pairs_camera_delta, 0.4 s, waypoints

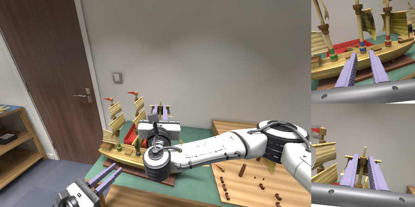R 20 18 504, 6 -47 88, 100 2 -6, 23. L -175 292 524, 54 -26 80, 84 22 -49, 30. Base. Camera 623, 0 -92 -40

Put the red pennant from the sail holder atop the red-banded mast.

R: position x=-2 y=+3 z=-30 rotation rx=-0.1 ry=+0.0 rz=+0.0 | base forward=+0 left=+0 turn_left=+0.0
